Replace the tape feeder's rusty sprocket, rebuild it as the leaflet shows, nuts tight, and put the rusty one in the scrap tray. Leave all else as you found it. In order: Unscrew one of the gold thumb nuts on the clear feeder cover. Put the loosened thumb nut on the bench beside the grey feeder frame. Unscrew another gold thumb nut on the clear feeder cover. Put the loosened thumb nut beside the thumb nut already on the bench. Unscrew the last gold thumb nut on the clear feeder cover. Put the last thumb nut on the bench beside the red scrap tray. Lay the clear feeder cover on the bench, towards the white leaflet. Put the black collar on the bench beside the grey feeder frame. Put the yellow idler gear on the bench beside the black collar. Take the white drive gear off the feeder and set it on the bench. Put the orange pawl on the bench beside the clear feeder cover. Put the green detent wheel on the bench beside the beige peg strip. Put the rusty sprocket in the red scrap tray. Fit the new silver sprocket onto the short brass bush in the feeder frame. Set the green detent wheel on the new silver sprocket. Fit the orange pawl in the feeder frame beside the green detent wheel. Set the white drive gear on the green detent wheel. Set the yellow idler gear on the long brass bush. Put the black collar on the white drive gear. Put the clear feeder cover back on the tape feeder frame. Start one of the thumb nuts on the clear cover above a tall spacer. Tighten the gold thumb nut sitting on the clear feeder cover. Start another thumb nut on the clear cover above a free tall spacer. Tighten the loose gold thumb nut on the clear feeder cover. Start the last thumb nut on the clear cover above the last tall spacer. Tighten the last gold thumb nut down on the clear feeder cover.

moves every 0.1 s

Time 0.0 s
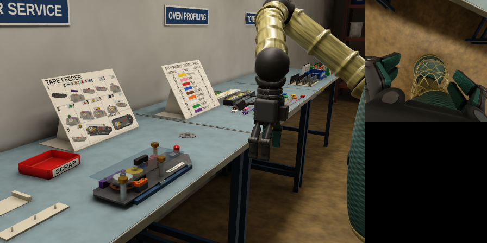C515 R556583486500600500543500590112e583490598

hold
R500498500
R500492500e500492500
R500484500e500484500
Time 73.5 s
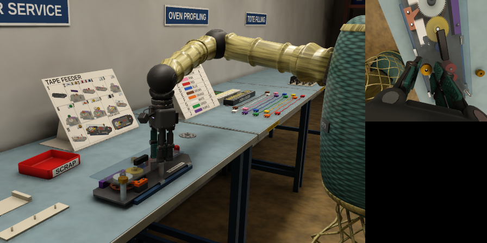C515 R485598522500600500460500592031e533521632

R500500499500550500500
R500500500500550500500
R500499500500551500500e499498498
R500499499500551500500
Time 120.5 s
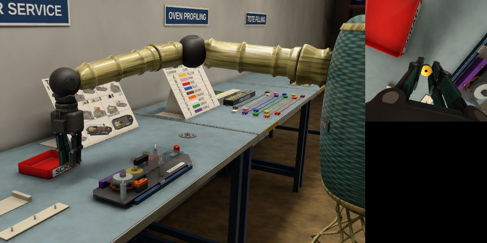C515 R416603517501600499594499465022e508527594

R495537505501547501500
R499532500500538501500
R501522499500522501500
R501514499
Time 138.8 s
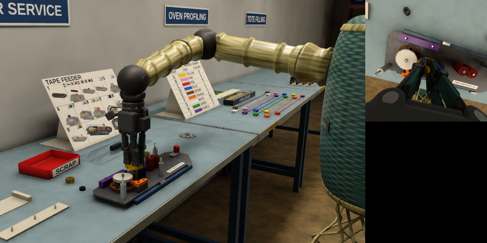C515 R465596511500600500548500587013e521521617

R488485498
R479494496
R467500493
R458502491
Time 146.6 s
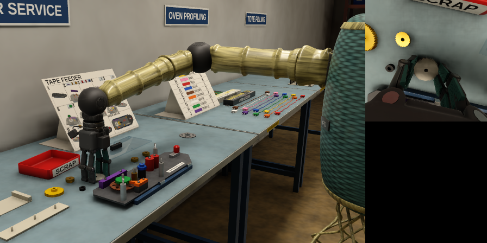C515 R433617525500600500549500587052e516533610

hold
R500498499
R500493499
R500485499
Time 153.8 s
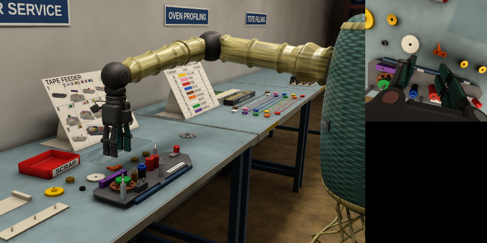C515 R449598532500600500548500588054e526523624

R512497446
R513496447
R512496451
R510498457e483500474
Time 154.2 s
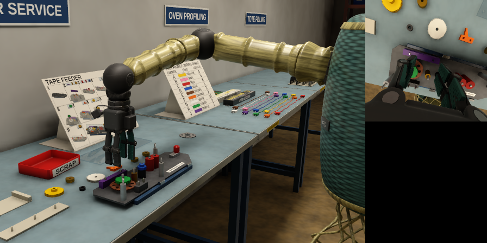C515 R456597509500600500549500587054e518521612

R507503467e487504480
R505509479e492507488
R503517490
R502523497
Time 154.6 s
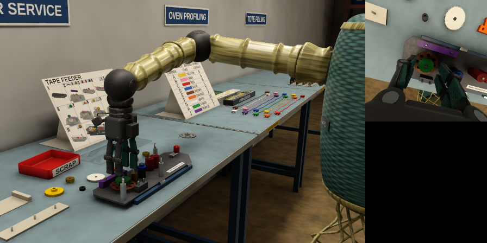C515 R459601499500600500548500587054e514523605

R500519500
R500512500
R500505500
hold
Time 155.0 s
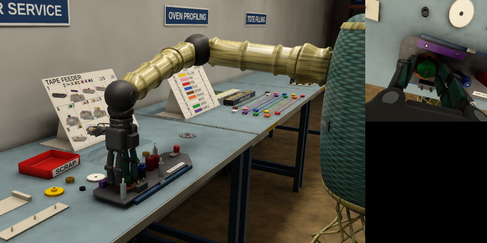C515 R459607499500600500548500587054e513526605

R500500500
hold
R501500500500500500477
hold
hold
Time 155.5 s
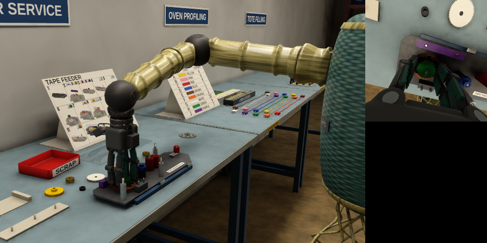C515 R459607499500600500548500587040e513526605

hold
hold
hold
R500493499
R500486499500500500490
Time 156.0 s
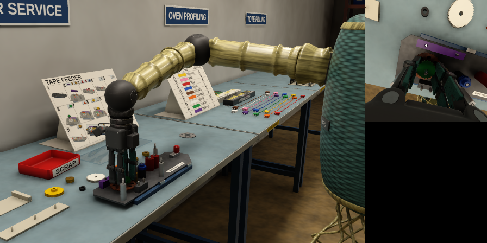C515 R459606499500600500548500587038e513526605

R500478499
R499474499
R495476493
R491483484
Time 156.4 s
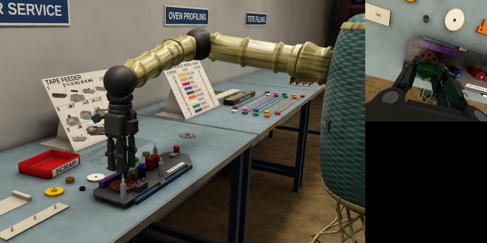C515 R458596498500600499548500587037e514520604

R484491474
R479497467e483503466
R476500461e481505459
R474501458e481506455
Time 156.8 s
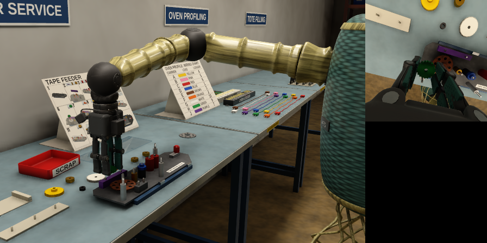C515 R450594484501600500548500588037e507521589

R475506459
R479515464
R485528475
R491538486
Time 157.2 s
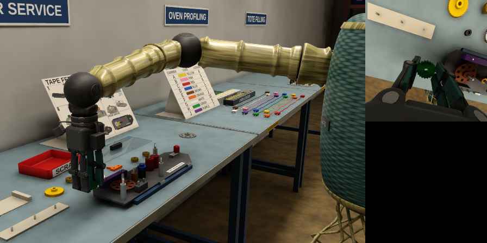C515 R442600468501600500548499587037e502525572

R497541494
R499535499
R501525500
R501515500
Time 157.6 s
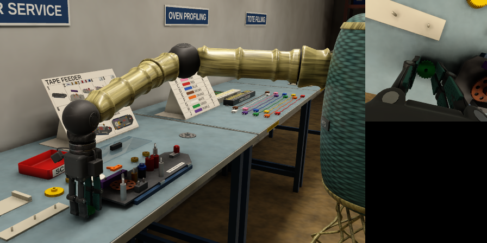C515 R441615467500600500548500587037e501533569

hold
R500502500
hold
hold
R500500500500500500515
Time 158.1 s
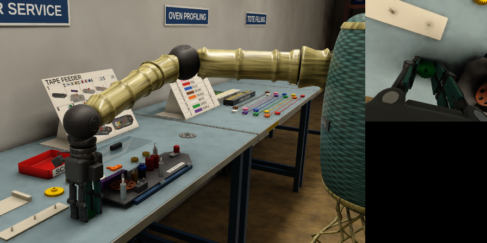C515 R441617467500600500548500587037e501534569

hold
hold
hold
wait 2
R500498500
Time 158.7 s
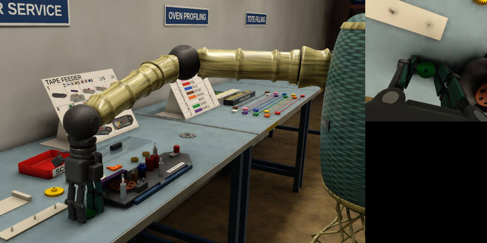C515 R441617467500600500548500587053e501534569

R500493500
R500487500
R500479500
R501471500
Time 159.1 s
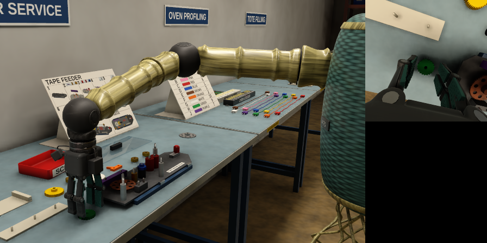C515 R441611467500600500548500587053e501531570

R503464503
R506462509
R512468520e508485525
R519476530
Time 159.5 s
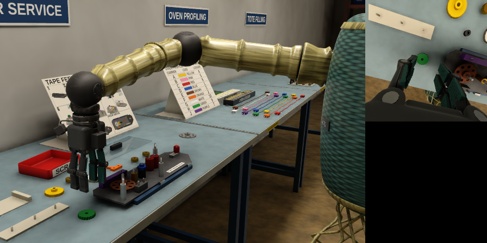C515 R443596471500600500548500587053e503523576

R524486539
R526492542
R526497541
R524498538
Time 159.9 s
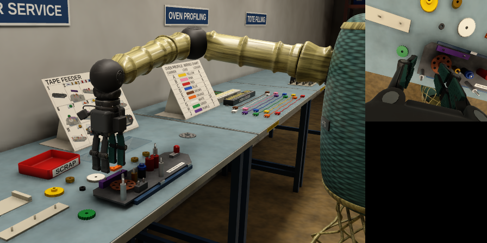C515 R453592489499600499548501587053e510519596

R518501529
R512507519
R507518510
R502527503e499516502
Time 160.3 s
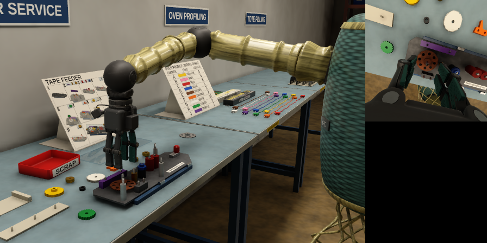C515 R459595499500600499548501587053e514520605

R501531501e497520499
R501530500
R500522500
R500512499
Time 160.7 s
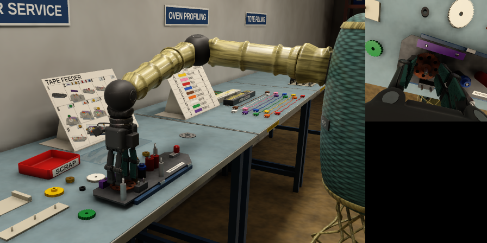C515 R459607499500600500548500587053e513527605

R500504499
R500501500
hold
hold
